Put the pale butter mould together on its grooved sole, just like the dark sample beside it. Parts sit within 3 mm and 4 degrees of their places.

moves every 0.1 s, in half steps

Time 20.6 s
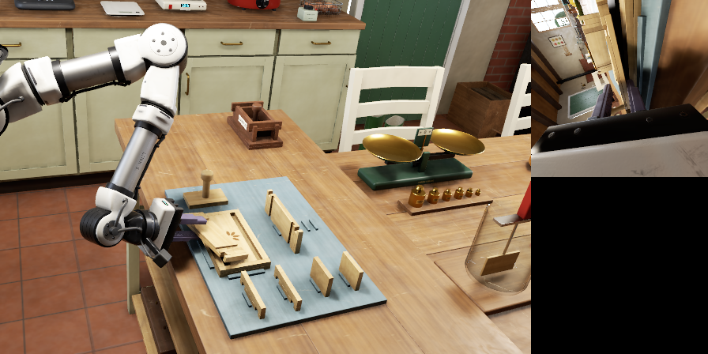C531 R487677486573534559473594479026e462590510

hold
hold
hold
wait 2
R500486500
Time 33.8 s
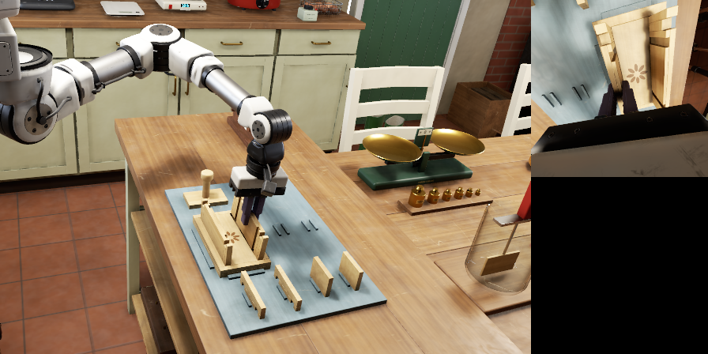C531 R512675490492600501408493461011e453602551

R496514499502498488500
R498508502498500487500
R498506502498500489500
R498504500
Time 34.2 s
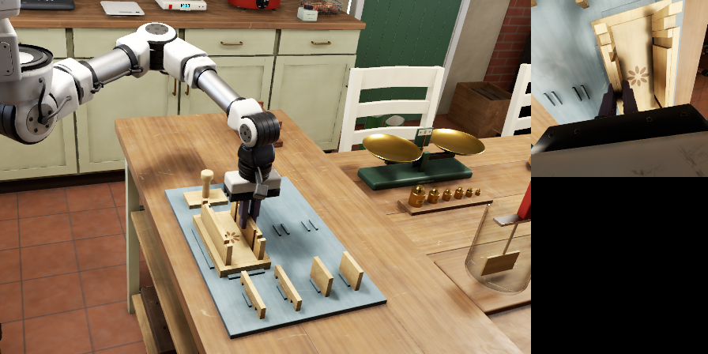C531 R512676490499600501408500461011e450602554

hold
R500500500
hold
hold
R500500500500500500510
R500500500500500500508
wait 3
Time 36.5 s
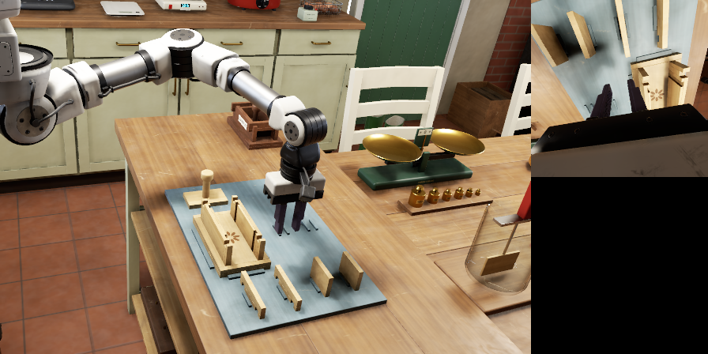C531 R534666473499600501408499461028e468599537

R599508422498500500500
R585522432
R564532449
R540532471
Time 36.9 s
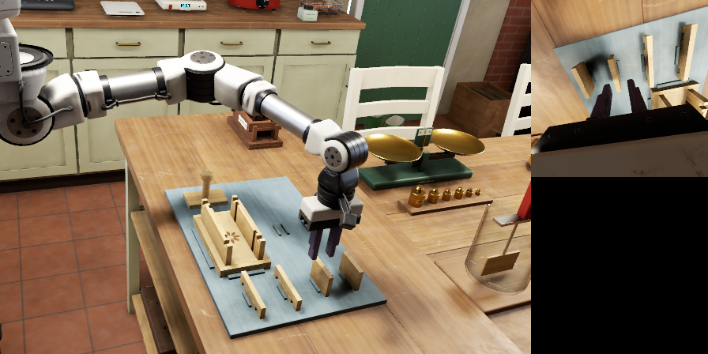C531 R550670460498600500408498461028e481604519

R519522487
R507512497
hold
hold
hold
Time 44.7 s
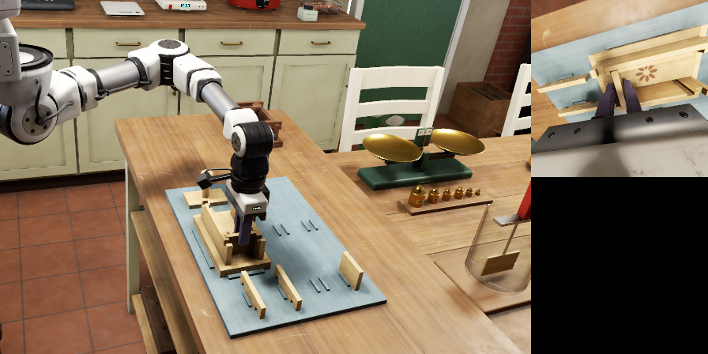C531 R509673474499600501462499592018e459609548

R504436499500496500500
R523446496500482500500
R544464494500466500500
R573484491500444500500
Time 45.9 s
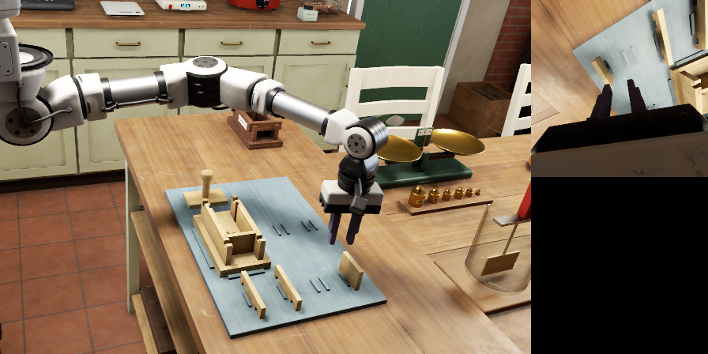C531 R561665467498600500403498477028e483605515

R564544493500450498500
R535540498500474498500
R514528499500490498500
R504514501
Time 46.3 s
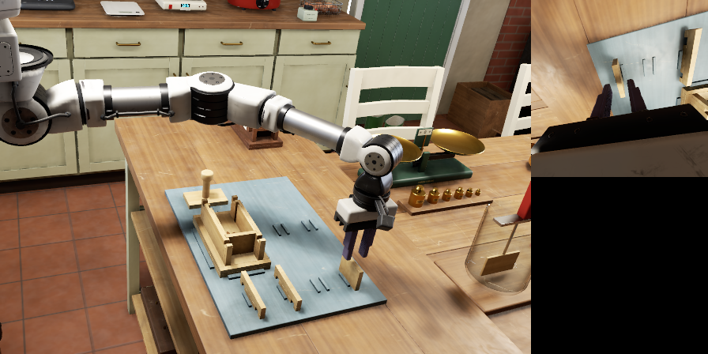C531 R567672467498600500408499461028e487610505

hold
hold
R500502500
hold
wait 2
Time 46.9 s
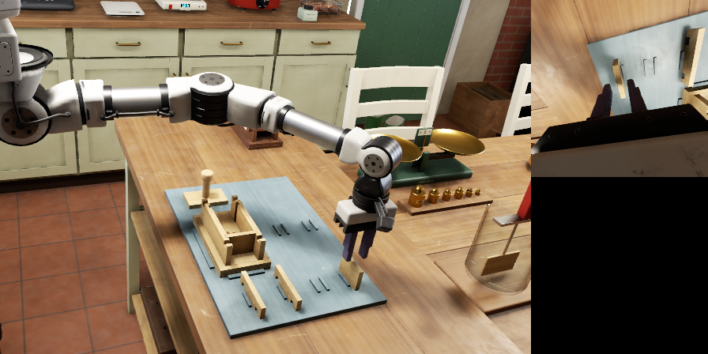C531 R567673467499600500408499461028e487610506

R500516500
R500534500
R500544500
R500540500500500500472
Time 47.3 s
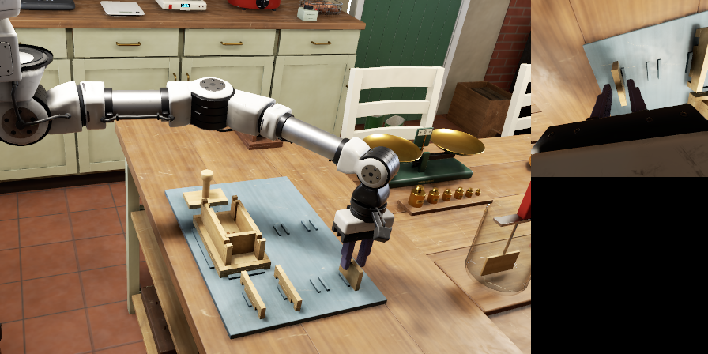C531 R567679467499600500408499461028e487613506

R500526500
R500514500
hold
hold
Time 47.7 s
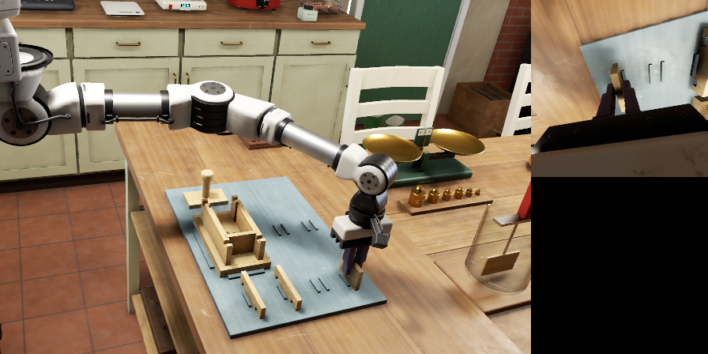C531 R567682467499600500408499461010e487615505

hold
hold
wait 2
R500486500
R498470502
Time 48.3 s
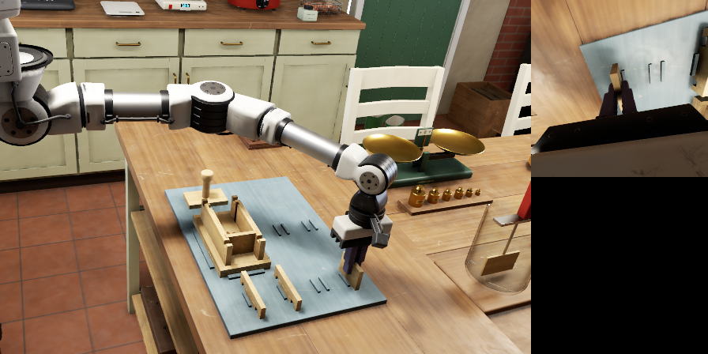C531 R567681467499600500408499461009e487614505

R487444506500508498500
R471424515500518498500
R444418529503536494500
R419428542503552492500
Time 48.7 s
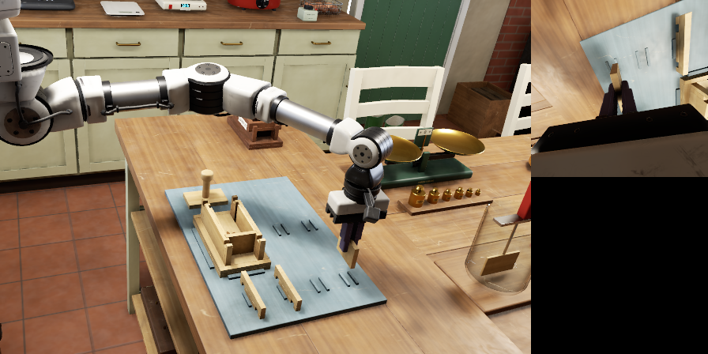C531 R561667470502600501404502474009e483606515

R401454553504566491500
R392476558501572492500
R388494557501574492500
R388498557500574490500
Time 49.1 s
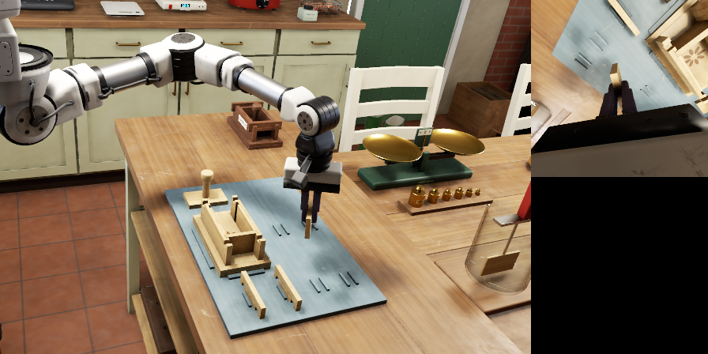C531 R540661481510600500403509522009e466600540

R388500555498574489500
R386500555496574491500e384524593
R386500555495574493500e377534583
R389500553495572493500
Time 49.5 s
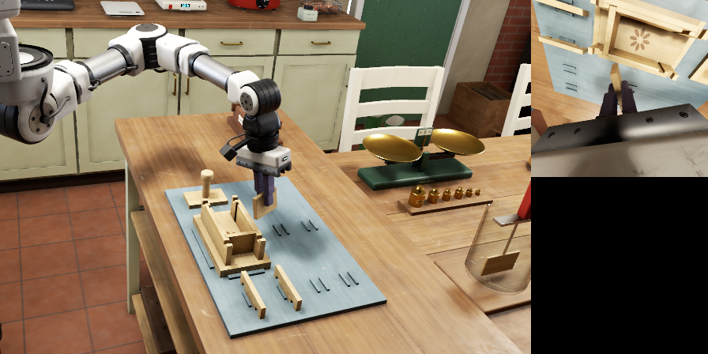C531 R517661492515598491428517567009e442604559

R398500549493564493500
R414502539493556495500
R442504526496538497500
R469508515498522500500
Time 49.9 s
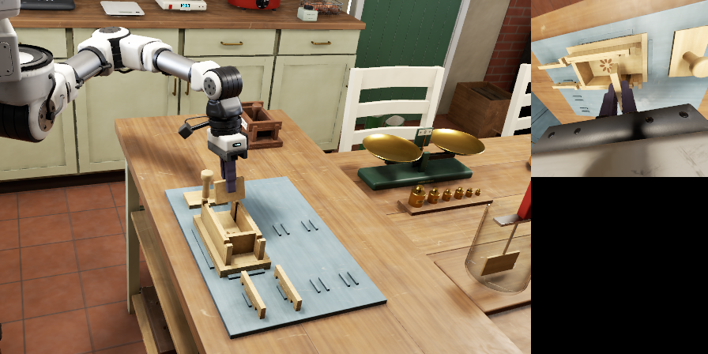C531 R500661499515597482457523587009e421611568

R489508506
R495506503
R500504500
R500502500
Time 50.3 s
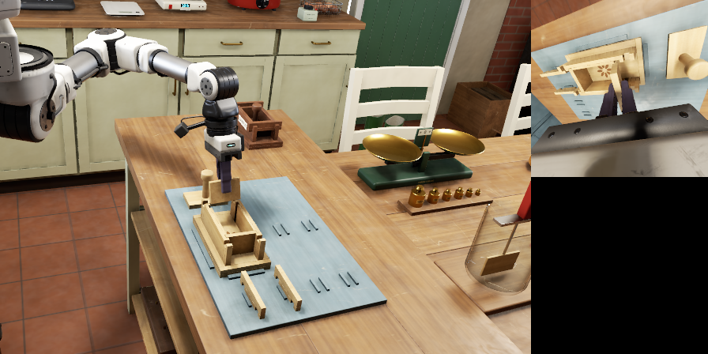C531 R498662501514597480462523590009e419612568

hold
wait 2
R500502500
R500506498
R500508498
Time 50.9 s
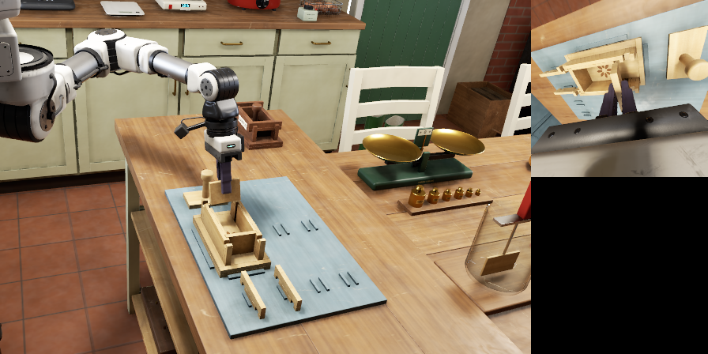C531 R498663501514597480462523590009e419612568

R500508500
R498506500
R494504497
R494502497498502502500
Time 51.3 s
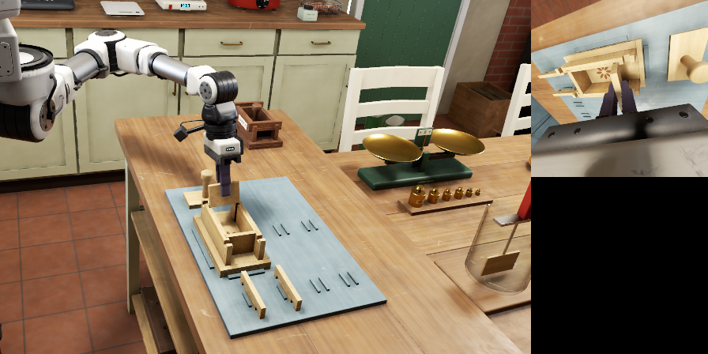C531 R497664500514597480462523590009e419613568

R498504498497502508500
R502504502498502510500
R501504504503502509500
R501504504509500506500
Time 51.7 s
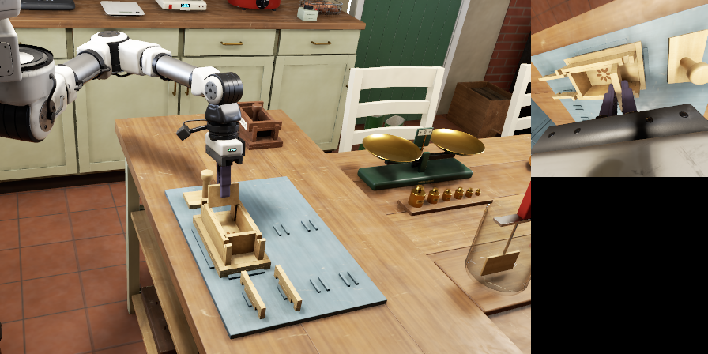C531 R497665500509597479462523590009e421613568

R502504500515500505500
R504506499521500508500
R503508496521500508500
R503508496519500507500
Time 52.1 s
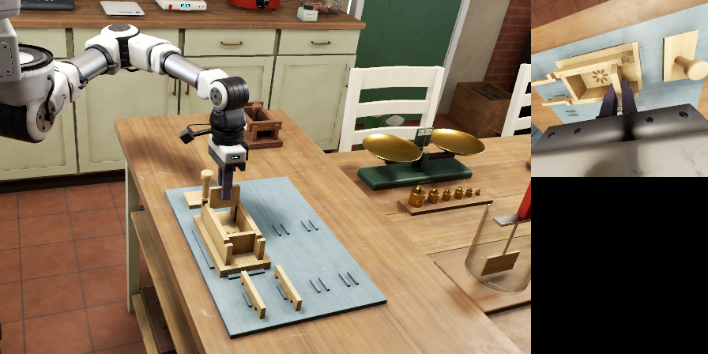C531 R498665500504599490462511592009e428607565

R501508496517500507500
R503506496513500504500
hold
hold
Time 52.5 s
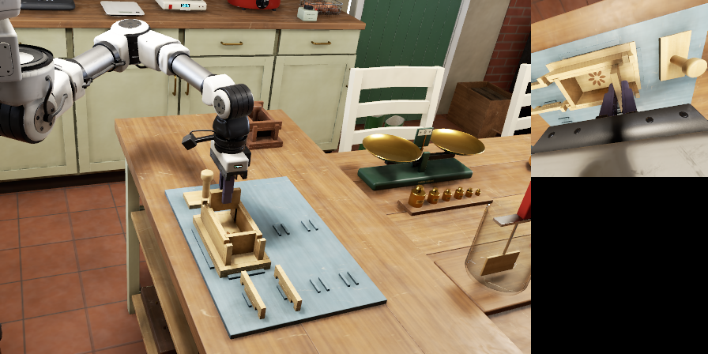C531 R498667499500600501461499592009e434604563

hold
R500514500
R500530500500500502500
R500542500
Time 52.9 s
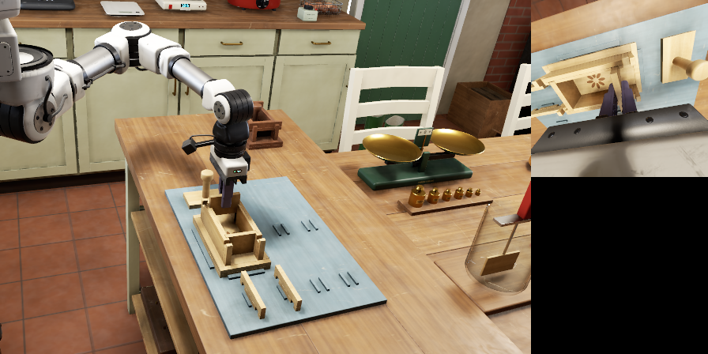C531 R498671499499600500461499592009e434605563

R500542500
R500532500
R500518500500498500510
R500508500500498500509
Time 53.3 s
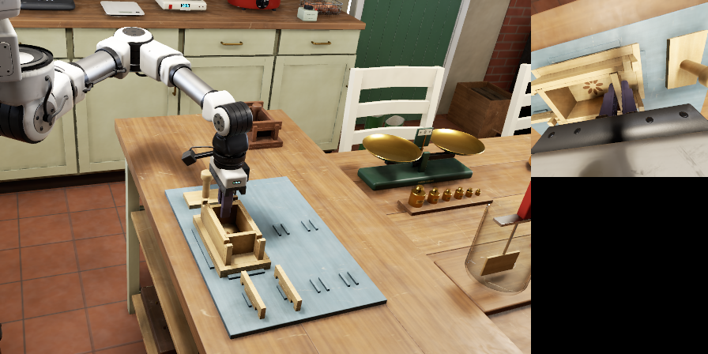C531 R498677499499600500461499592009e435608563

hold
hold
hold
hold
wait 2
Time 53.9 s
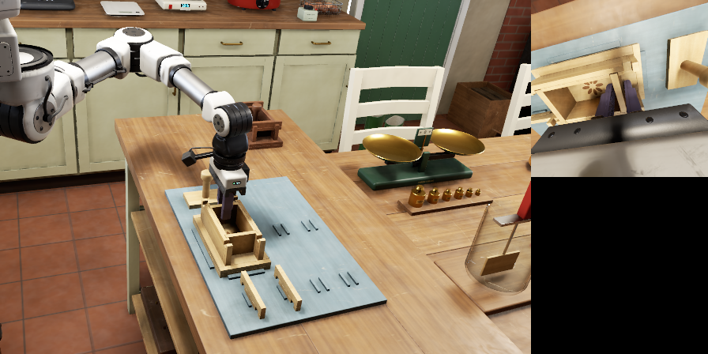C531 R498677499499600500460499592018e435608563

R500486500
R500472500500500500510
R500454500
R500446498
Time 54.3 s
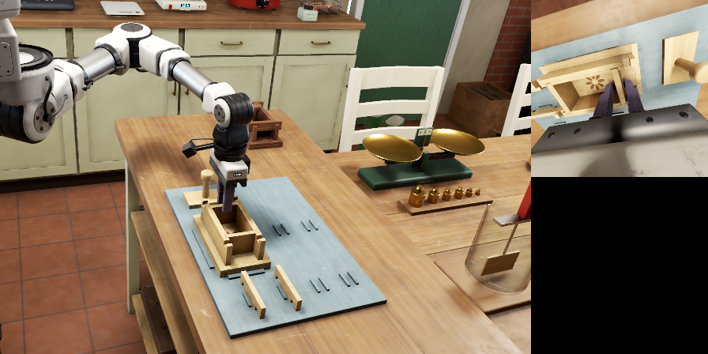C531 R498672499499600500461499592022e435606563

R508456487500490500500
R519476475500476500500
R537492452500454500500
R554498428500434500500
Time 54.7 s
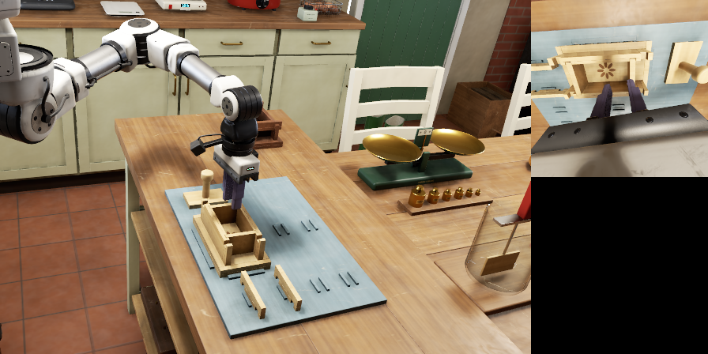C531 R503665492499600501440499580028e440602559

R565500412500418500500
R570500407500410500500
R572500403498408498500
R572504403498408498500
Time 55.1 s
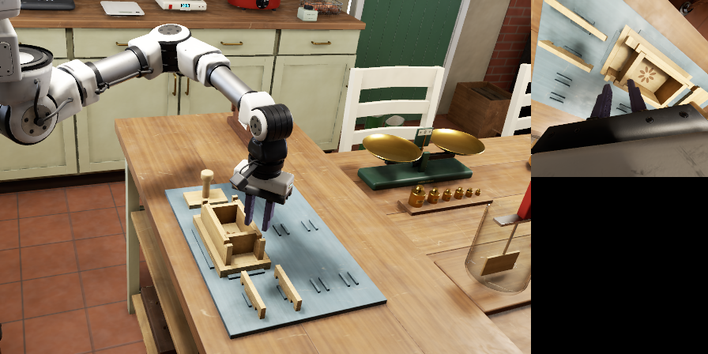C531 R518666473499600500404499529028e460599545

R572514403500408498500
R570528407500410500500
R559544419500424500500
R546554439498442498500
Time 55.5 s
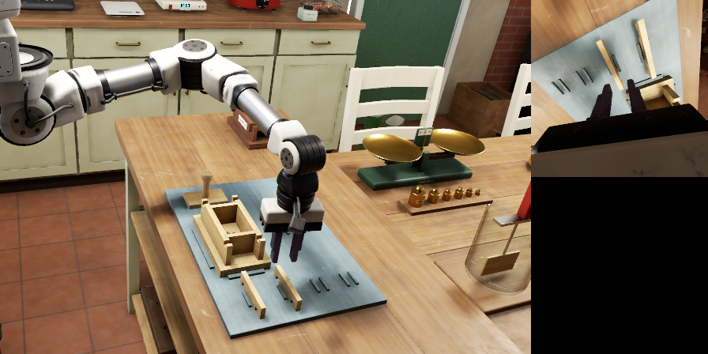C531 R531672456498600501404499472028e476601527

R526548466498464498500
R513532486500484498500
R505514497
hold
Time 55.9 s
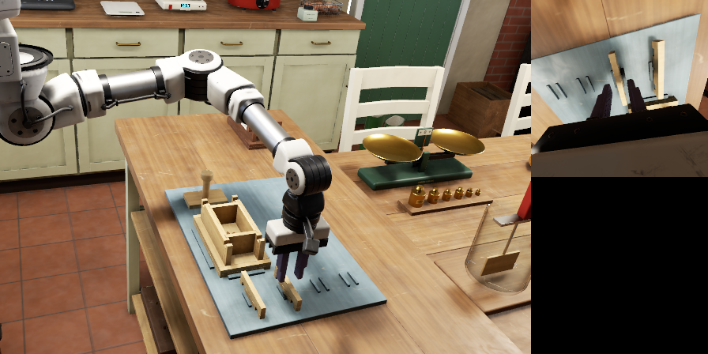C531 R534678452499600501408499461028e479604522

R500502500498500500500
hold
hold
hold
R500514502
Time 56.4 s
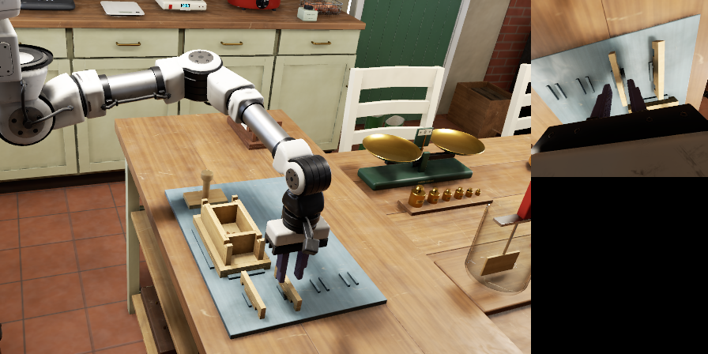C531 R534678452499600500408499461028e479605522

R502528502500498500472
R502526502
R500512500
hold
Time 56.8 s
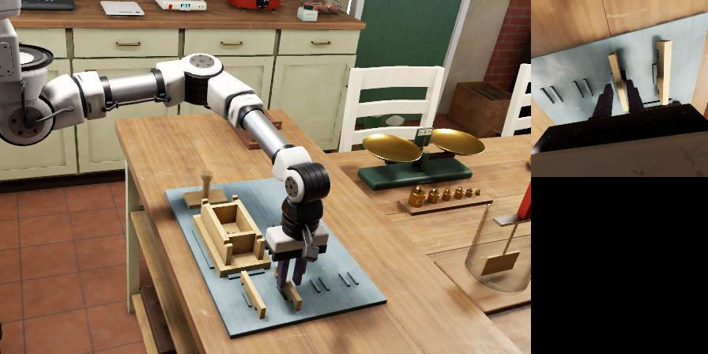C531 R534682453499600500408499460017e479607522

hold
hold
hold
hold
R500488500
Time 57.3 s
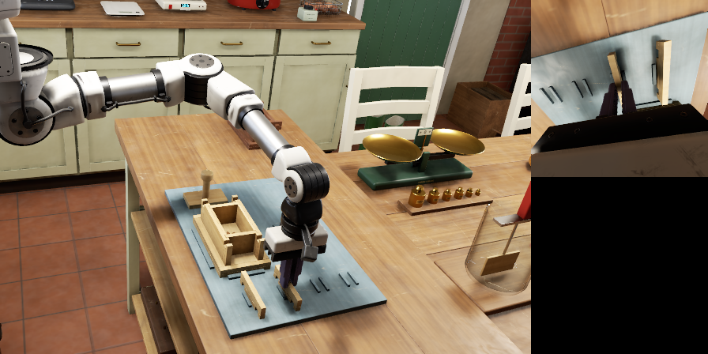C531 R534682453499600500408499460009e479607522

R500472500500502500500
R495444503500512502500
R486424508499524504500
R475412516499546506500
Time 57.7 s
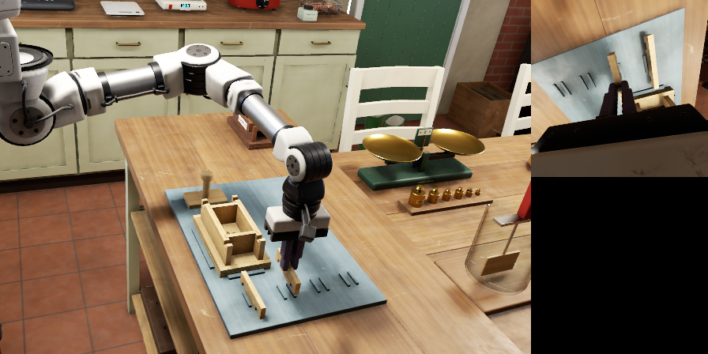C531 R532670454498600500404498471009e478602523

R463414524499566508500e479474527
R456434529500582512500
R453458534502588513500
R451480534504592513500
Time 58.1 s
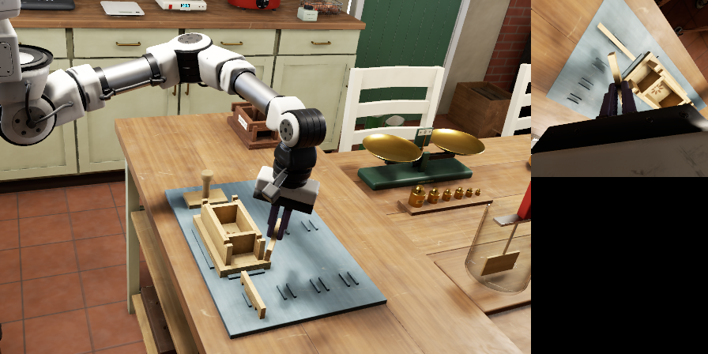C531 R523658460491600503405491529009e474598529

R451492536506592511500
R453500536508592510500
R457506535510590510500
R464518530511576508500
